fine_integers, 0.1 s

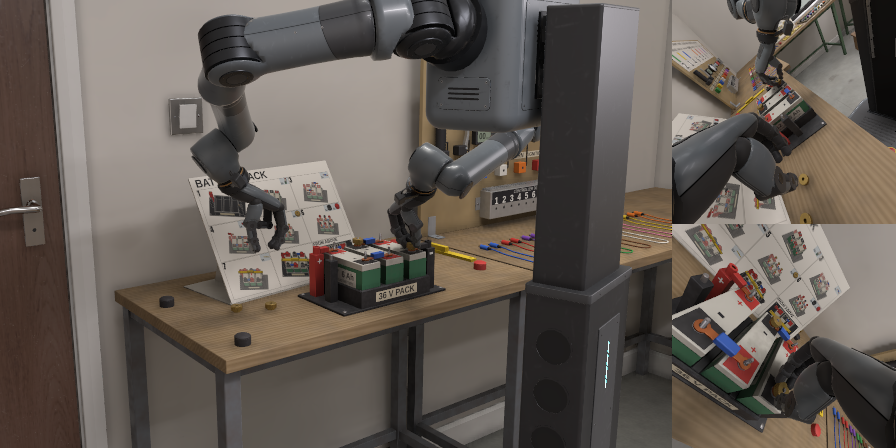R 331 -156 124, -10 -26 -96, 95 -32 -1, 13, tips 12 31 122, 25 59 124, 6 63 125, -13 56 121. L 491 148 156, 0 0 -100, 27 96 0, 25, tips 16 -26 124, 25 -68 124, 6 -67 124, -13 -40 67. Base. Camera -562 1270 538, 60 -77 -22, -79 -61 0
33139,-15616,12356,24102,17273,-3508,1295,1242,3147,12243,2461,5915,12395,560,6267,12459,-1339,5619,12104,49062,14750,15594,4289,31105,-20,2532,1642,-2554,12377,2540,-6753,12426,560,-6721,12439,-1311,-4028,6667,0,0,0

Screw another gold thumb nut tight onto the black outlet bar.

33022,-15959,12299,24091,17230,-3592,16,1593,4098,11892,2411,5366,12195,560,5819,12310,-1299,5686,12103,48992,14655,15635,4289,31102,4,2544,1708,-2503,12347,2571,-6755,12425,560,-6714,12441,-1313,-4028,6678,0,0,1
